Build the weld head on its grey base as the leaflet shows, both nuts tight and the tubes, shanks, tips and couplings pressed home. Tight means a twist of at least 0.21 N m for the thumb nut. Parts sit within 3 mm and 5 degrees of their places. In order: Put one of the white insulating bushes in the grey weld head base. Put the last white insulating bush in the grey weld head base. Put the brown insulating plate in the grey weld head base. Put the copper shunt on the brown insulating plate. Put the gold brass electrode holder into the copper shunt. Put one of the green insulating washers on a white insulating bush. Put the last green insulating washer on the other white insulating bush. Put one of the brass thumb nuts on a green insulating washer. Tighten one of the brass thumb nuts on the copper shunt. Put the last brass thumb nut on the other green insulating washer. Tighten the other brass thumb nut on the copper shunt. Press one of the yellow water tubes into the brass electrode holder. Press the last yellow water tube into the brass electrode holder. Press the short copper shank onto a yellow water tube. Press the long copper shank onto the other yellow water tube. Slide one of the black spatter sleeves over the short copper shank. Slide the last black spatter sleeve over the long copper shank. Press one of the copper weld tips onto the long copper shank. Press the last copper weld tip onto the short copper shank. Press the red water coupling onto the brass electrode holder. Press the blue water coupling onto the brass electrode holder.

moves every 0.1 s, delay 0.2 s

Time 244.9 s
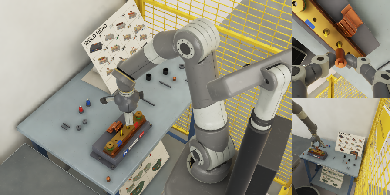C549 R483820501499600508483491598012t500480675i530595676m500515677r470595676e536678456

R499501502498500500500
R499501503498500500500
hold
R501501500
R500504499
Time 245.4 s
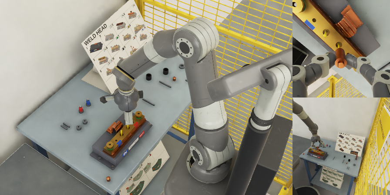C549 R482820502499600506483494598012t500480675i530595676m500515677r470595676e536678457

R500505500
R500505500
R500505500
R500505500
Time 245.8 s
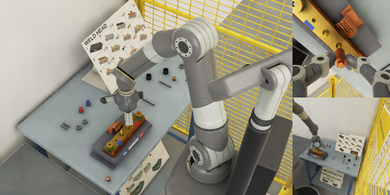C549 R482822502499600506483494598012t500480675i530595676m500515677r470595676e535679459

R500505500
R500504499
R500504499
R500505500
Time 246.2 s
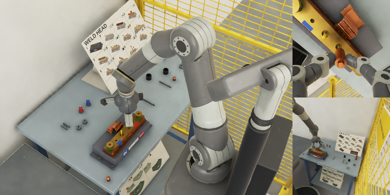C549 R482824502499600506483494598012t500480675i530595676m500515677r470595676e534679460

R501505500
R501505500
R500505500
R500505500
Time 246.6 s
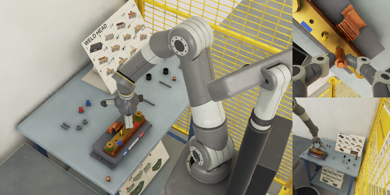C549 R482827502499600506483494598012t500480675i530595676m500515677r470595676e533680462

R500505500
R500505500
R500505500
R500504500
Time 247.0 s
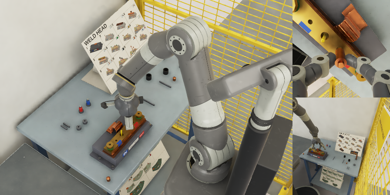C549 R482829502499600506483494598012t500480675i530595676m500515677r470595676e531681463

R500504500
R500505500
R500507500
R500509500
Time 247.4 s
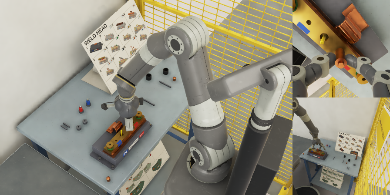C549 R482831502498600506483494598012t500480675i530595676m500515677r470595676e530682464

R500509500
hold
R500507500
R500504500
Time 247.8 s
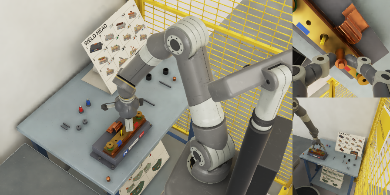C549 R482831502498600506483493598012t500481675i530595676m500515677r470595676e530682464

R500502500
R500500500
R500499500
R500498500
hold
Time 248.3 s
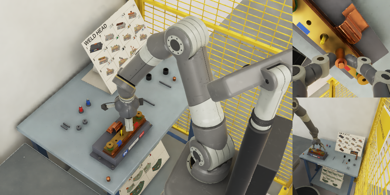C549 R482831502499600506483494598012t500480675i530595676m500515677r470595676e530682464

hold
R500500500t500514495m500479491
Rt500502499m500496499
Rt500499500m500501500
R500499500t500498500m500502500
Rt500497500m500503500
R500497500t500494500i500505497m500507500r500505497
R500492500t500491500i500517491m500509500r500517491
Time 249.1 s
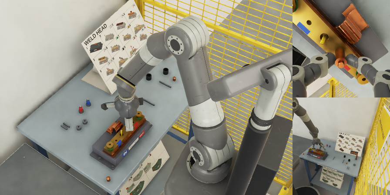C549 R482831502499600506483494598018t500477675i530595676m500518678r470595676e530682464

R500486501t500495500i500520489r500520488
R501477503500501500500i500517489r500516490
R503471508499503500500i500514490r500513490
R508476524499509501500i500511492r500511491
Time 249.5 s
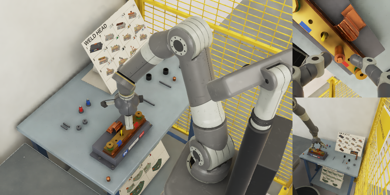C549 R482824503498600506484493598033t500471675i530613666m500527678r470613666e534679460

R513486541500515502500i500508494
R516493550500518502500i500503497r500505496
R516495550500519503500i500501499
R516495549500518503500i500503497
